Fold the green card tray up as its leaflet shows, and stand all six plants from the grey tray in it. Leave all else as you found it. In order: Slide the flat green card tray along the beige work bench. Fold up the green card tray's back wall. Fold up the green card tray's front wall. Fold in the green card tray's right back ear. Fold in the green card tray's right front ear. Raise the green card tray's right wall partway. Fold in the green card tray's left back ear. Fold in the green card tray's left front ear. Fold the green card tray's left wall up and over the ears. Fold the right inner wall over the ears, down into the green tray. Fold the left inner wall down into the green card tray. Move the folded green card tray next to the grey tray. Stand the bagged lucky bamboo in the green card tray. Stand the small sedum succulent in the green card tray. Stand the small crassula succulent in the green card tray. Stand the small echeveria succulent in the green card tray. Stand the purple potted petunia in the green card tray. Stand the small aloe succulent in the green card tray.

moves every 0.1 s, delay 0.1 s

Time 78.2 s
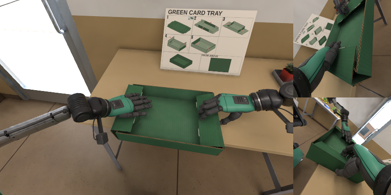C547 R556609320465593506408464518054t515513625i521582625m504583625r488584621l473585610e602584235 L477618330503597526412515455028t550394575i527356597m504347602r482355598l460377585e384567263 E510540

R500508501497501483500t500509499i500497500m500499500r500496500l500498499 Lt502502502
R501507501497501482500l500495500
R501506501497500482500m500499500l500495500 Ll500502503
R501505501496500483500 Lt502501502
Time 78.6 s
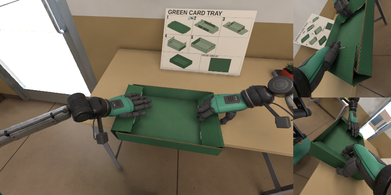C547 R557612320488599502403488519047t515519624i521580625m504582625r488579621l472581609e604581238 L477618331503597526412515455028t548394574i527356597m504347602r483355598l461377585e384567263 E510540

R501505501496500483500t500504500i500496500m500497500l500497500 Ll500502502
R501505500497500483500 Lt502502502
R501505500497500482500i500496500m500497500l500497500 Lt503503502
R501504501496500481500t500503500i500496500m500497500r500499500l500497500
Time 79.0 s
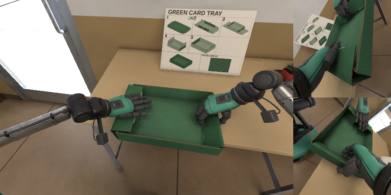C547 R558613320515599497403516519040t515523624i521577625m504579625r488578621l472577609e604578244 L477618331503596526412515455028t549394574i527356597m504347602r482355598l460378586e384567263 E510540

R501503501496500480500i500496500 Lt503502502
R501502501497500483500t500503500i500496500m500497500l500497500
R501501501498500491500i500496500 Ll500501500
R502502501499500497500t500502500r500499500 Ll500501500
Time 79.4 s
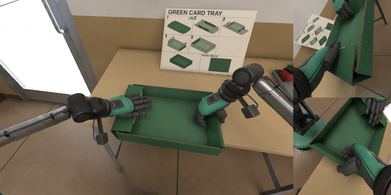C547 R559613320539592492410540518035t515526624i521575625m504577625r488577621l472574609e601576251 L478618331503596527412515455028t549394575i527356597m504347602r482355598l460378586e384567263 E510540

Rm500498500 Ll500501499
Lt503502502l500500498
Ll500499497
Ll500498496
Lt504502502l500498496
Lt504503502l500497495
Lt505504502l500497494
Ll500497494
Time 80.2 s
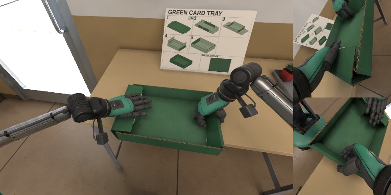C547 R559613320539592492410540518034t515527624i521575625m504577625r488576621l472573609e601576252 L478618330503597526412515455028t551394574i527356597m504347602r482355598l460376585e384567263 E510540

R504503500500500502500 Lt505503503l500497493
R508503499501500509500 Lt505503503l499498497
R511503498503500515500 Ll500501501
R511502499503500518500r500499500 Ll500503505
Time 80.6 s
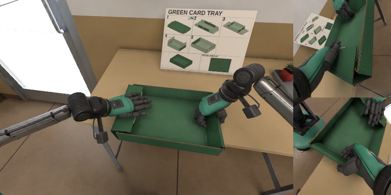C547 R559613320534594493408535518034t515527624i521575625m504577625r488576621l472573609e602576250 L478618330503597525412514455028t551394574i527356597m504347602r483355597l460373579e385567263 E510540

R510502499503500518500 Ll501504505
R509502500503500518500r500499500 Lt503503503l500503503
R509501500504501519500 Lt503502503r499501500l500501501
R508500500504501519500 Ll500502502
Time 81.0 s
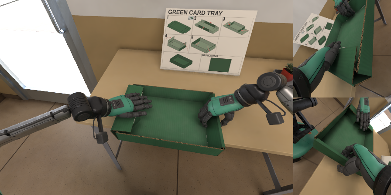C547 R561614319508600498402509518035t515528624i521577626m504578626r488576622l472573609e605578241 L478618330503597525412514455028t549394574i527356597m504347602r483355597l460376583e385567263 E510540

R508500500503501519500 Ll500501502
R508499501503500519500t500502499i500493499m500496499 Lt502503502l500502503
R508499501504500518500t500504499i500491499m500495499 Ll501502503
R507499501504501517500t500505499m500495499 Lt503503502
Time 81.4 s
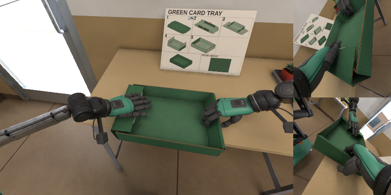C547 R562615319481598503404481518034t515528623i521577626m504578625r488577622l472574609e605581235 L478618330503597525412514455028t551394574i527356597m504347602r482356597l460376584e384567263 E510540

R506499501503502515500t500505499i499490499m500495499l500499500 Lt505503503r500499499
R506499501502501510500t501505499i499490499m500494499l500499500 Lt505503503
R504498501500501500500t501506499i499489498m500494499r500498500l500499500e504496499 Lt503502503
R500497502498501484500t501506499i500488498m500493499l500499500 Lt503503503r500500501l499503502
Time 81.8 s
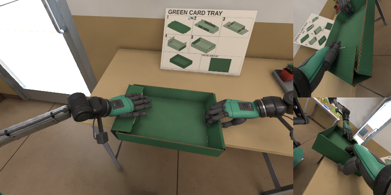C547 R562615319462592507410461517027t516534622i521575626m504576625r488576622l472576609e603584233 L478618330503597525412514455028t551395574i527356597m504347602r482355596l461376584e385567263 E510540

R497497503495500472500t500506498i500487497m500493498r500498500
R498498503495500475500t500506498i500487497m500492498r500497499 Lt504504502
R501501502498501487500t500506498i499487498m500493499 Lt504503502
Rt500508497r500498500l500499500 Lr500501501l500501501
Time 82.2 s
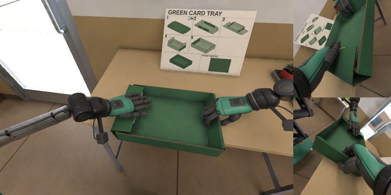C547 R561614319486599502403486518020t516538621i521573625m504573625r488574622l472575609e606579238 L478618331503597525412514455028t550395575i527356597m504347602r482354597l460377584e385568264 E510540

Rt501509497i499487498 Lt504502502
R500501501500500500500t501510496r500498500 L501500501500500500500l499500501
R500501501t501511496i500486497m500493499r500497500l500499500 Lt503502502
R501501501t502514494i500485496m500493498 L500501501t502501501r499501501l500502503
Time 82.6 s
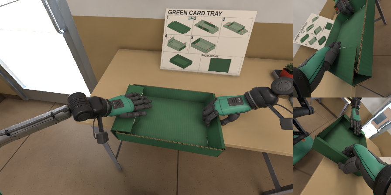C547 R561613319492600501402492518019t516538622i521571625m504572625r488572621l472574609e606578238 L478618331503597525412514455029t550395575i527356597m504347602r483355597l460377584e385568264 E510540

Rt502517493r500497500l500499500 Ll501503503
Rt502518493l500499500 Lt500499500
Rt502519492i499485496r500497499 Lt499499499
Lt500500499l501502502
